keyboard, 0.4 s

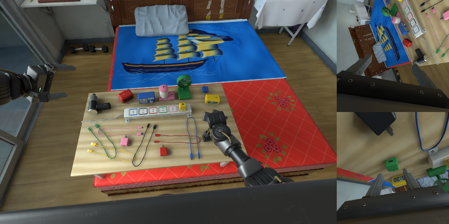R 250 791 481, 18 81 56, -95 0 30, 54. L -374 441 420, 37 62 69, -52 76 -40, 110. Base. Head -5 57. Camera 1613, 0 84 55, 100 0 0

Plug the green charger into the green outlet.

R> d2 f13 w7
